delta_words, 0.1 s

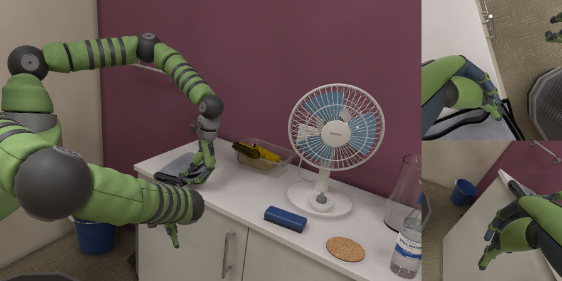R -57 667 893, 6 97 24, -35 -21 91, 30, tips 15 18 147, 23 64 144, 6 63 143. L -46 590 1121, -62 76 19, -67 -64 37, 6, tips 15 -32 146, 23 -51 142, 6 -54 143. Camera 1429, 3 38 93, 100 -7 0

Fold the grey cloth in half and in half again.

R right 0 close 1t500500500i500500500m500499500 L left 2 up 4 away 1 close 6t501480498i498510496m499507498
